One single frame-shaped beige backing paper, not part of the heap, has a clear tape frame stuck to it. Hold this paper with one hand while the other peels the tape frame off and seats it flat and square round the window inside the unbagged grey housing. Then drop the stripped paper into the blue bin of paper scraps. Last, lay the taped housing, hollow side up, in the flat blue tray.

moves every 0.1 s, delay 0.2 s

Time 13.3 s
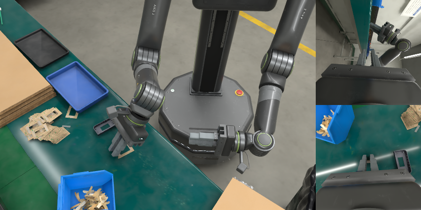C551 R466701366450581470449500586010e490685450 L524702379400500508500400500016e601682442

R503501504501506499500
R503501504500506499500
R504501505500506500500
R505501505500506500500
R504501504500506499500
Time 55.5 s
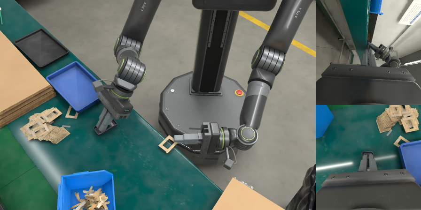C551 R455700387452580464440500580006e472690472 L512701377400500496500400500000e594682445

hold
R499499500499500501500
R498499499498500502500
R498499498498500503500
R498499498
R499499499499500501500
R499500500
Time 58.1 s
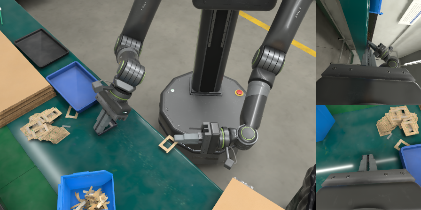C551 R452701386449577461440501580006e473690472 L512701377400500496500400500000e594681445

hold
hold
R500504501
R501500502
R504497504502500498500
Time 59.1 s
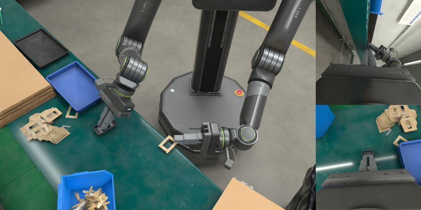C551 R456700389452580464440500580006e474691472 L512701377400500496500400500000e594682445

R505503504
R502504502
R501503501
R501505501
R501506501
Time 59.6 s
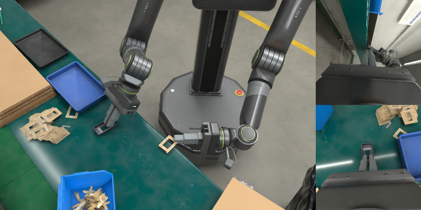C551 R460701391453581464439500580006e477693474 L512701377400500496500400500000e594682445

R501508501
hold
hold
R501500501502500499512
R501491500
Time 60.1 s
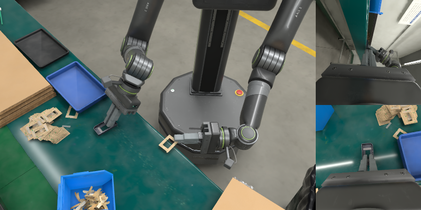C551 R460701391452580463439500580006e478693474 L512701378400500496500400500000e594681445

R501479499500500499500
R503470499498501498500
R509474498496502495500 L501496502502500500500
R515483495494503492500 L501496501506500500500
R521490493492504490500 L501495500510501500500
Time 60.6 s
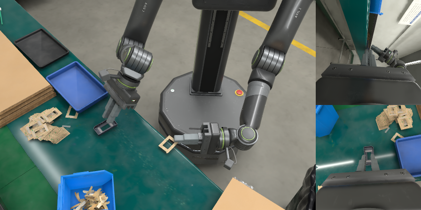C551 R461692390454581463440503580018e475690470 L512701377400500496500400499000e594682445

R525494491490505488500 L501493499513502500500
R527496492490506487500 L501491498515502500500
R527496493491506486500 L501490498517501500500
R527496493491505486500 L502489498518501500500
R527496493491505486500 L502489499518502500500
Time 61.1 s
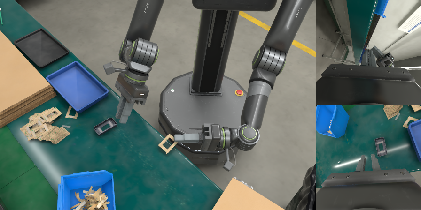C551 R473688386468583454451528583018e477690466 L512698376400501499500403476000e594681443

R528496494492506486500 L501490499518502500500
R528495494493506485500 L501490498518502501500
R527494495493505485500 L501490498518502501500
R526495495493505485500 L501490498517502500500
R526495496494505485500 L501491499514501500500
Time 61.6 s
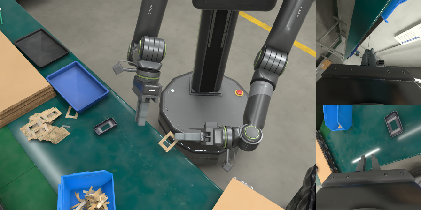C551 R487686382485581444471551581018e484692465 L512692375400500502498417445000e594679441

R525495497495505485500 L501492499512501500500
R522496497495505487500 L501494500509501500500
R518498497496504489500 L501496501506500500500
R515500495497503491500 L501498501503500500500
R512503494498502493500
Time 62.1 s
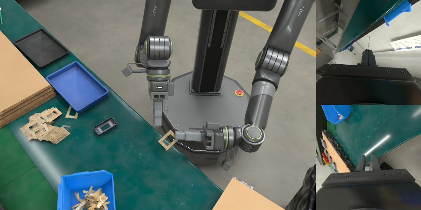C551 R500684379500577436495564577018e491694465 L512689373400500505496432427000e595677438

R509508491499501495500
R506511489499501497500
R504511490
R502510492
R501506495
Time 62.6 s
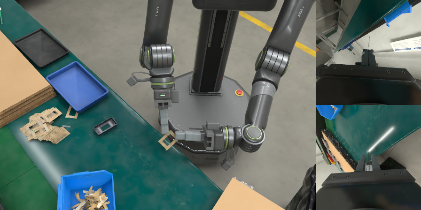C551 R505688374506574434504566575018e495695466 L512689373400500505496433426000e595677438

R501501499
hold
hold
R501499501500500500497
R501499501500500500496
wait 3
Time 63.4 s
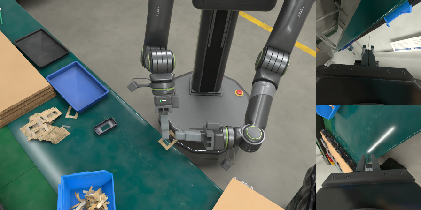C551 R505690372506574433504566575018e497695466 L512689373400500505496433426000e595677438

R501499501500500500497
hold
R501499501500500500497
hold
R501499501500500500497
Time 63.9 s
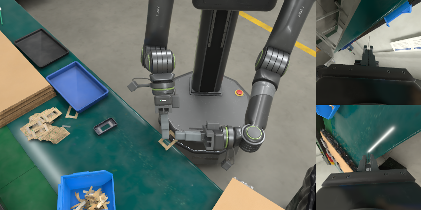C551 R505690372506574434504566575011e497695466 L512689373400500505496433426000e595677438

hold
hold
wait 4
L502498502500500500520
hold
hold
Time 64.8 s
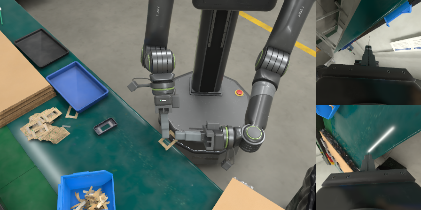C551 R505690372506575434504566575000e497695466 L512689373400500505496433426000e595677438

L501499501
hold
hold
hold
hold
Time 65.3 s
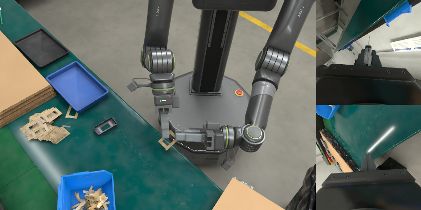C551 R505690372506575434504566575000e496695466 L512689373400500505496433426020e595677438

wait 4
R496498501 L505499502
R488497502 L512499501
R482495500500498502500 L520498502
R480494494500496506500 L525495503
R481493486501494509500 L530493505
R485492480502491511500 L534489508
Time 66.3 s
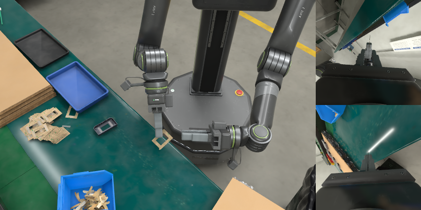C551 R499689372506575434501566575000e490694466 L518688374400501504496433426020e597679439

R486491477502490513500 L535487510
R484490475502490514500 L533487510
R483489475502489515500 L527489508
R482489475503489515500 L520492506
R481488475503489514500 L513494504
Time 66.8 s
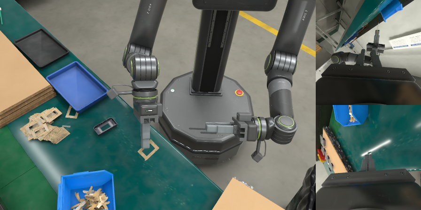C551 R490685360500578437473560575000e482686454 L536683377400501504496433426020e607686446

R480487476503489514500 L506497503
R480488477504489514500
R479488478504489514500
R478487479504488514500
R477487480504488514500
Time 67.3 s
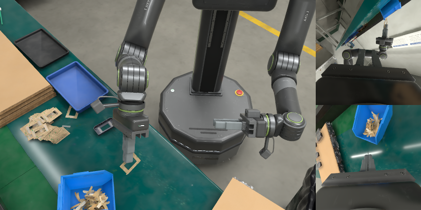C551 R479679346491581442443544570000e478674441 L540681379400501505496433426020e610688448

R477488481505488513500
R477488482505488513500
R476487484505489513500
R477488486506489512500
R479491488506489511500
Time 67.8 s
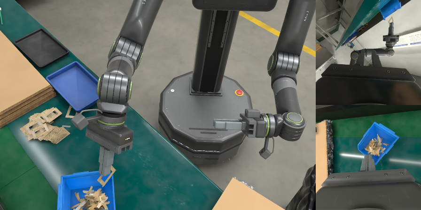C551 R465673335484583447420520557000e475661430 L540681378400500505496433426020e610688448

R481497491505490509500
R486506494503493506500
R491515495502496504500
R495522497501498503500
R499524498
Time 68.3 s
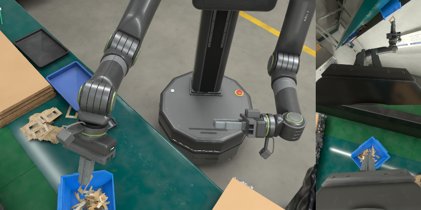C551 R455673329479585452410502543000e474651424 L540681379400500505496433426020e610688448

R500524500
R501519500
R501512500
R501504501
hold
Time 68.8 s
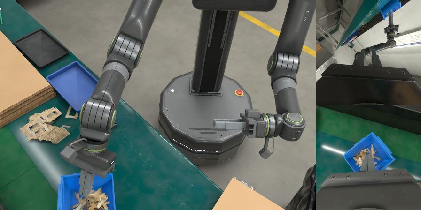C551 R454686327478585452409500542000e475654425 L540681378400500505496433426020e610688448

hold
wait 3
R501498502 L500500500
hold
L501499501
hold
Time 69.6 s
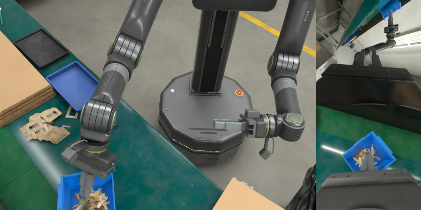C551 R454686328478585452409500542000e476654425 L540681378400500505496433426020e610688448

hold
R501498501500500500540
R501498501500500500540
R501498501500500500540
R501499502500500500540
R501498502500500500540
R501498501500500500540
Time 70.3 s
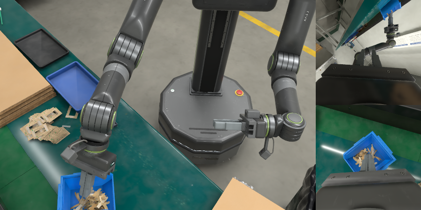C551 R453686327478585452409500542000e476654425 L540681378400500505496433426020e610688448

R501498501499500500529
hold
hold
hold
hold
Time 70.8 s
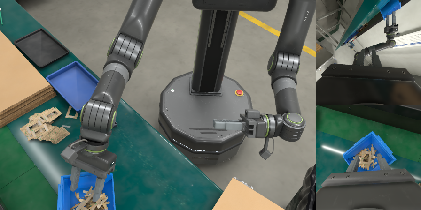C551 R454686328478585452409500542054e475655426 L540681378400500505496433426020e610688448

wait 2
R501492503
R502485505
R503478508500501501500
R503477514501502501500
R503484525501505502500
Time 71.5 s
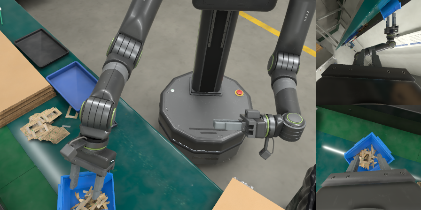C551 R454683328478585452409500542054e475654426 L540681378400500505496433426020e610688447

R503494535500508503500
R503502543500510503500
R503506548500511503500
R504509549499511502500
R504511549498511502500
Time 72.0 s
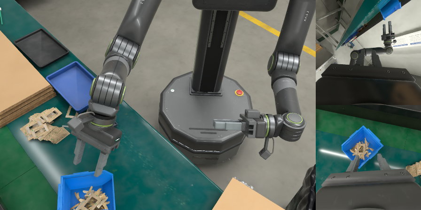C551 R455677343469584455415496552054e472663434 L540681378400500505496433426020e610688447

R504514549498511501500
R505515548498511501500
R504515546498511501500
R504515544497510500500
R504514539497509500500
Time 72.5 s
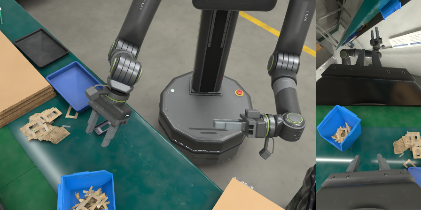C551 R457684369458581460427496568054e471679452 L540681378400500505496433426020e610688447

R503511533498507500500
R503507525498505500500
R502505518499504500500
R501503510
R501500503500501500500
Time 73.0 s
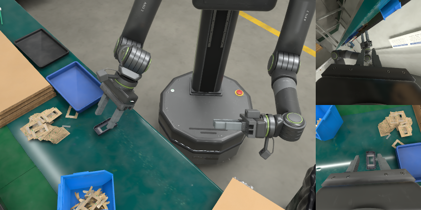C551 R459691388452579462438500578054e473689468 L540681378400500505496433426020e610688447

hold
hold
R501499501
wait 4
R499507499
R497514497
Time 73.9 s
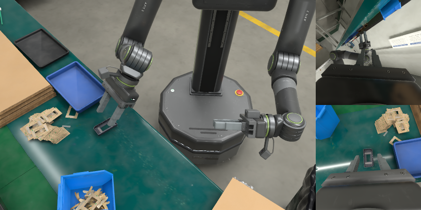C551 R459691391451579463440500580054e474690470 L540681378400500505496433426020e610688447

R497515498
R498512499
R500511500
R500510501
R501505501
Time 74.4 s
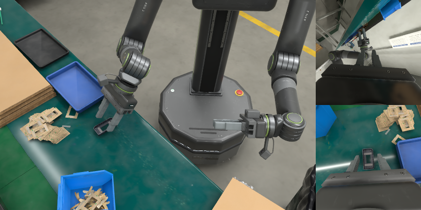C551 R457698389451579463440500580054e475691472 L540681378400500505496433426020e610688447

hold
hold
hold
R500499501
R500499501500499500497
hold
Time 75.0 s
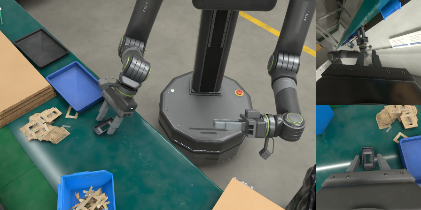C551 R457701389451579463440500580054e476692473 L540681378400500505496433426020e610688447

hold
hold
R501499501500500501496
R501499501500500501497
hold
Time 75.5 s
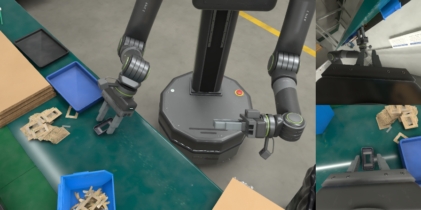C551 R457701389452579463439500579050e475692474 L540681378400500505496433426020e610688447

R501499501500500500497
hold
R501499500500500500497
hold
R501498501500500500497
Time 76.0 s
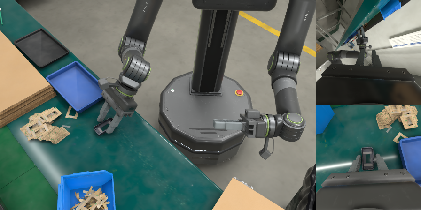C551 R457701389451579463439500579042e476692474 L540681378400500505496433426020e610688447

hold
R500499501499500500497
hold
R501499501500500500497
hold
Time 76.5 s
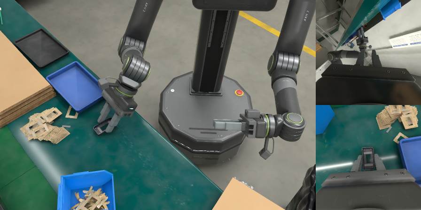C551 R457701389451579462439500579036e476692474 L540681378400500505496433426020e610688447

hold
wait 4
R500491501
R500483501
R498477504
R495475509
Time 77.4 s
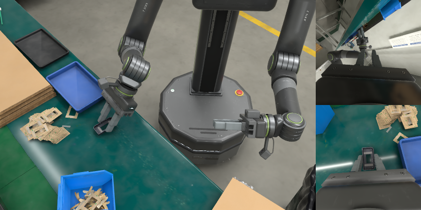C551 R457700389451579463439500579035e475692473 L540681378400500505496433426020e610688447

R488479519
R481487529
R475494538
R472498542
R471499543
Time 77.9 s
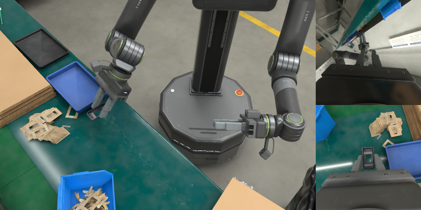C551 R452689397451579463439500579035e462686477 L540681378400500505496433426020e610688447

R472498542
R474498539
R477500536
R482504528
R487509520
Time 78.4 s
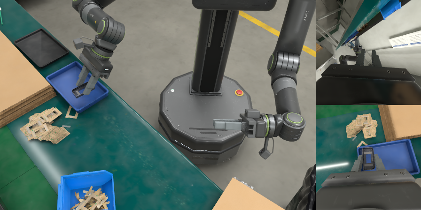C551 R436689419451579462439500579035e433660505 L540681378400500505496433426020e610688447

R492514513
R496517507
R499515503
R501511502
R501507501
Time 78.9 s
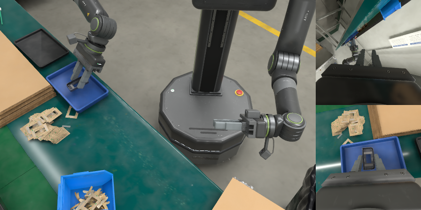C551 R430695429452579462439500579035e428646517 L540681378400500505496433426020e610688447

R501505501
R500502501
hold
R501499501
hold
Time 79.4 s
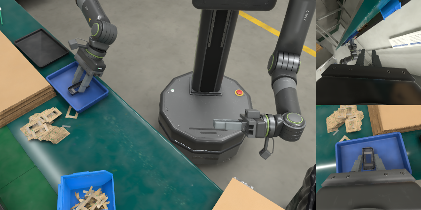C551 R430700429451579463439500579035e431652519 L540681378400500505496433426020e610688447

hold
hold
R501499500500500500519
R501500500
R500500501
hold
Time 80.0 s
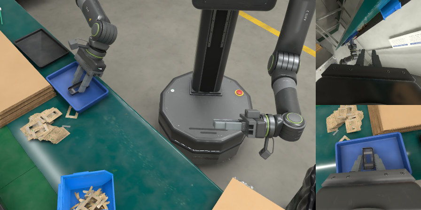C551 R430700429451579463439500579035e431653518 L540681378400500505496433426020e610688447

hold
R501498501
R501493501
R501487501
R503481502
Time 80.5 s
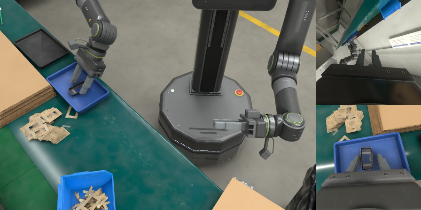C551 R430700429451579463439500579054e431653519 L540681378400500505496433426020e610688447

R504477503
R505474505
R506472506
R508472506
R508474507
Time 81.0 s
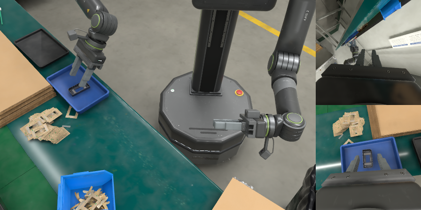C551 R431690430451579463439500579054e424637515 L540681378400500505496433426020e610688447

R507478506
R506484505
R503491503
hold
hold
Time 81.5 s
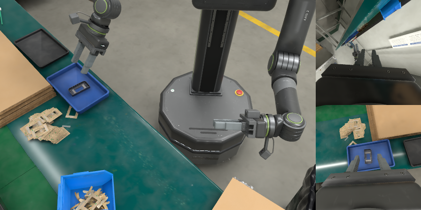C551 R435678433451579463439500579054e421601504 L540681378400500505496433426020e610688447

hold
hold
hold
hold
hold
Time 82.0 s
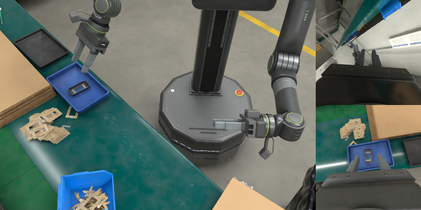C551 R435677433451579463439500579054e422597502 L540681378400500505496433426020e610688447

hold
hold
hold
hold
hold
